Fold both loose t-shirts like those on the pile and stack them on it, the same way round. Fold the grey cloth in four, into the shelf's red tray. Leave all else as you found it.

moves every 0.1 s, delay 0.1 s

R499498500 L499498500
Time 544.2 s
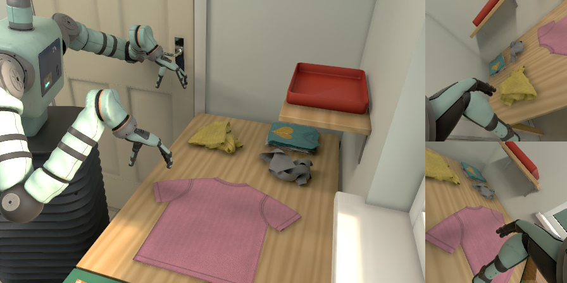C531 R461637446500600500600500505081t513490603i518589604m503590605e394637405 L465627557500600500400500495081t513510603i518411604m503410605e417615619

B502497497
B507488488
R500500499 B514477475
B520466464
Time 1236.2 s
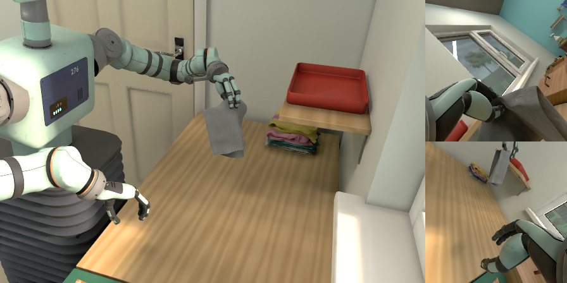C531 R456640398510599503595490530040t512513605i518566606m503566605e380578339 L515601467530573439468568566000t514465603i518453605m503453604e469617569

L501467517501487501500
L502468517501487500500
L506469517501487500500t500493498
L510470516501488501500
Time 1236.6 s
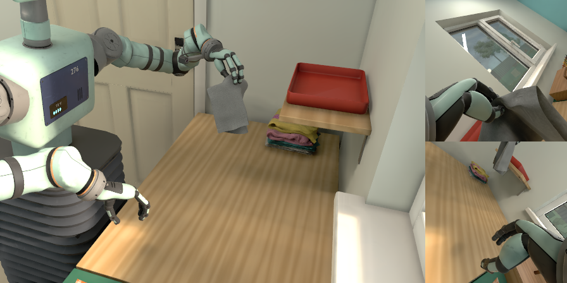C531 R456640398510599503595490530040t512513605i518566606m503566605e380578339 L517587474541574447455567559000t514465603i518453605m503453604e471610571

L512471516501488502500
L512471516501487502500
L512470516501488501500
L511470516501488501500e507478497
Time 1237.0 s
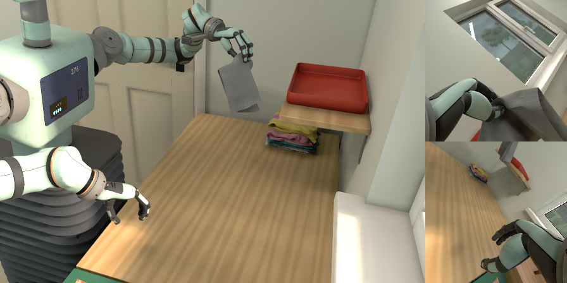C531 R456640398510599503595490530040t512513605i518566606m503566605e380578339 L523574482548577457442564550000t513465603i518453605m503453604e474598572

L512471516501488501500
L512471516501488501500
L512471516501488501500
L513472515501488501500
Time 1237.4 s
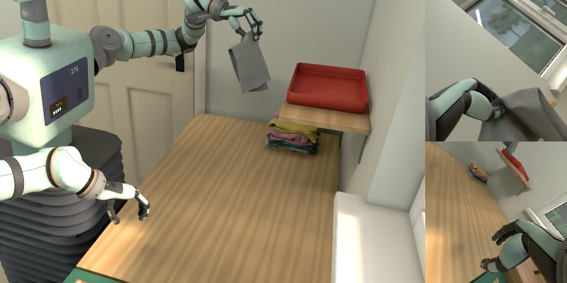C531 R456640398510599503595490530040t512513605i518566606m503566605e380578339 L529562489553578468432562539000t513465603i518453605m503453604e477588571

L521481509501491501500m500502500
L529491503501494501500
L533496501501495501500
L533497500501495501500
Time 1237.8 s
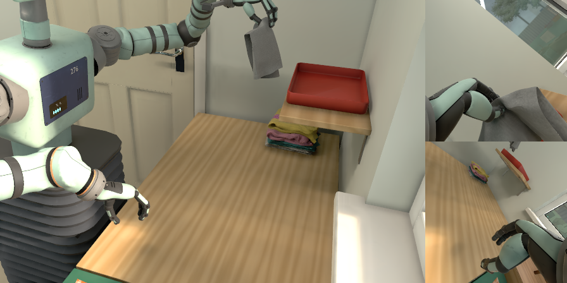C531 R456640398510599503595490530040t512513605i518566606m503566605e380578339 L540555493555580476426560532000t513465603i518453605m503453605e480581567

L532496500501495501500
L532495500500496500500
L532496500500496500500
L530496500501496500500
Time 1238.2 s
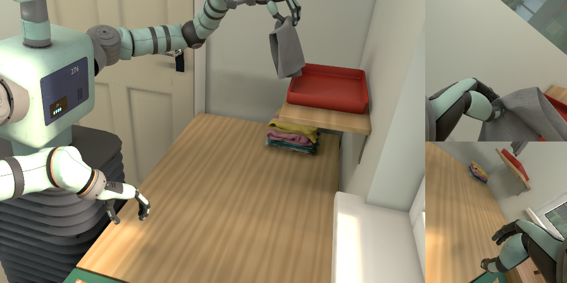C531 R456640398510599503595490530040t512513605i518566606m503566605e380578339 L556554493554582480423558527000t513465603i518453605m503453605e485579559

L518498500501497500500
hold
hold
hold
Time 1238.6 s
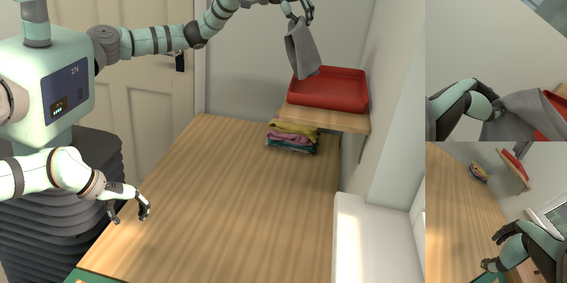C531 R456640398510599503595490530040t512513605i518566606m503566605e380578339 L562554493554582483422557525000t513465603i518453605m503453605e487578553

hold
hold
hold
hold
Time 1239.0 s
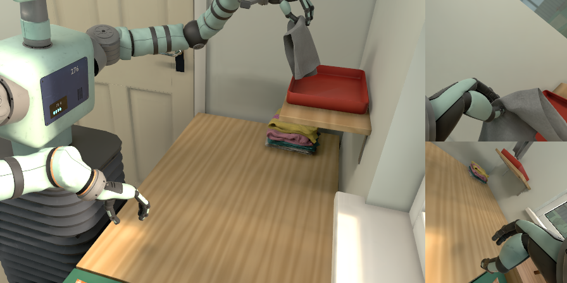C531 R456640398510599503595490530040t512513605i518566606m503566605e380578339 L562554493555582483422557525000t513465603i518453605m503453605e487578553

hold
hold
hold
L490500504501500504500t501491496i500508497m501503498
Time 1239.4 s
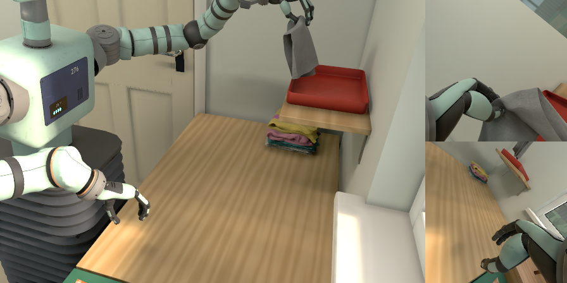C531 R456640398510599503595490530040t512513605i518566606m503566605e380578339 L562554493555582483422557525000t513465603i518453605m503453605e487578553

L480502508502500508500t501490496i500509497
L476503509503500509500
L477503509503500509500
L477503508503500510500
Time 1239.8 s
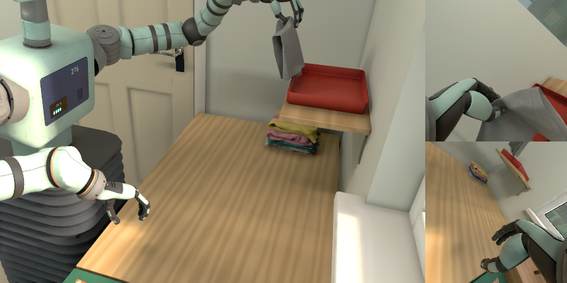C531 R456640398510599503595490530040t512513605i518566606m503566605e380578339 L554556496545588486416548526000t514465603i519453605m504453604e486577557

L479504508503500510500
L485512507504501510500
L490520505504501511500
L493522505503500511500
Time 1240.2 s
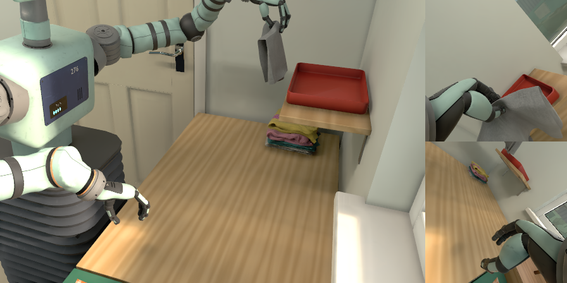C531 R456640398510599503595490530040t512513605i518566606m503566605e380578339 L546561499532594490410533529000t514465603i519453605m504453604e484574560

L495522504503500511500
L501519500503500508500
L509514497502500505500
L512512496502500505500
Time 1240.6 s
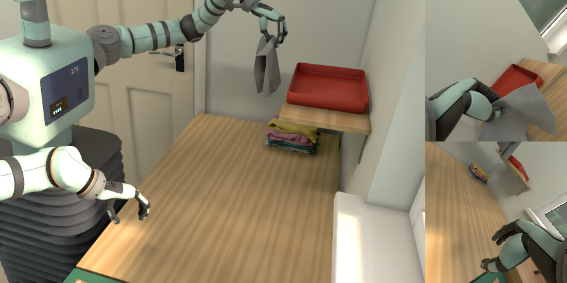C531 R456640398510599503595490530040t512513605i518566606m503566605e380578339 L545570500518598494407519530000t514465603i519453605m504453604e483575561

L513511496501500504500
L515508495
L517505494
L518504494
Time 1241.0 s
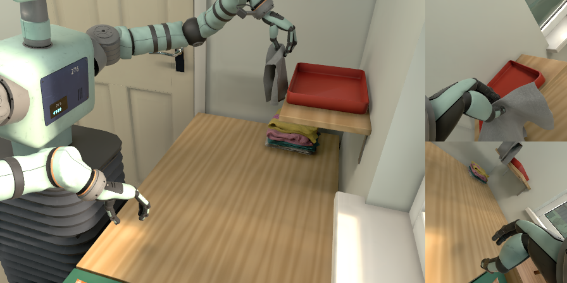C531 R456640398510599503595490530040t512513605i518566606m503566605e380578339 L552575498513599495406514530000t514465603i519453605m504453604e486577556

L518504494
L517504494500500500500
L517504494
L518504495500499497500
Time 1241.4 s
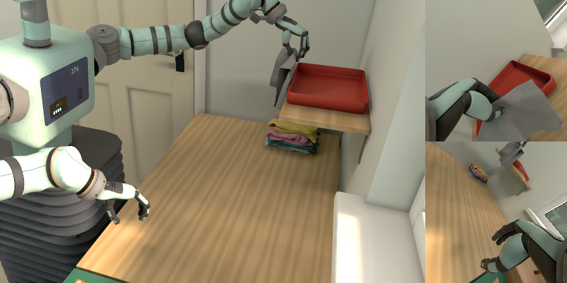C531 R456640398510599503595490530040t512513605i518566606m503566605e380578339 L561578495513599496406513530000t514465603i519453605m504453604e488577549

L518504495499499495500
L517504494498500495500
L517504495498500495500
L517504495499500495500
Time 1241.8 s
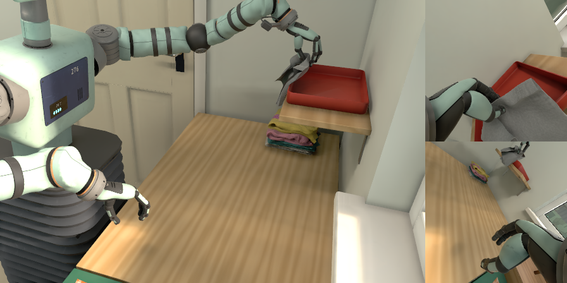C531 R456640398510599503595490530040t512513605i518566606m503566605e380578339 L570581492518598494406519530000t514465603i519453605m504453604e490578543

L516503495499500496500
L509501497499500497500
L502500499
hold
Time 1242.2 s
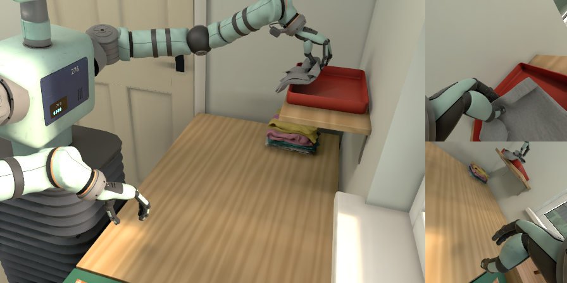C531 R456640398510599503595490530040t512513605i518566606m503566605e380578339 L576582490523597493407524529000t514465603i519453605m504453604e491579539

hold
hold
hold
hold
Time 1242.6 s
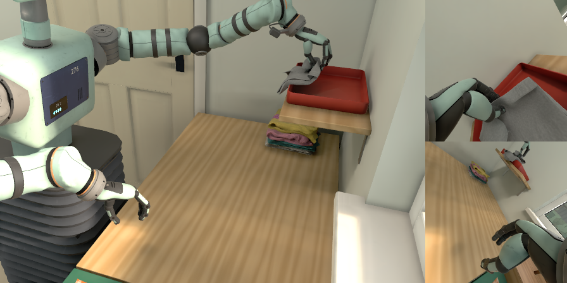C531 R456640398510599503595490530040t512513605i518566606m503566605e380578339 L576582490523597493408524529000t514465603i519453605m504453604e491579539

hold
L498498501
hold
hold
L506503497499500498500
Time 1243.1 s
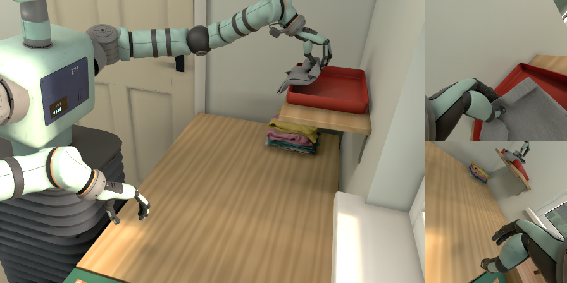C531 R456640398510599503595490530040t512513605i518566606m503566605e380578339 L576582490523597493408524529000t514465603i519453605m504453604e491579539

L514507493499500496500
L516508492499500496500
L515508492498500496500
L513508494498500495500
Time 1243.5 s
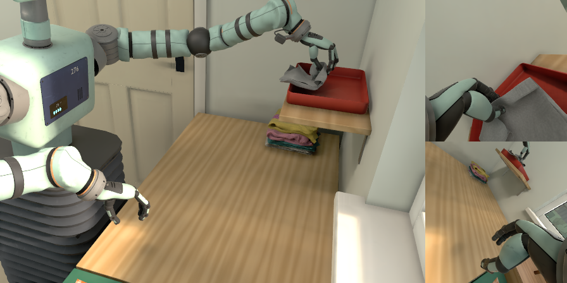C531 R456640398510599503595490530040t512513605i518566606m503566605e380578339 L581585488527596492409528529000t514465603i519453605m504453604e491580535

L510509496499500495500
L508509496499500495500
L508510496498500495500
L509510496498500495500
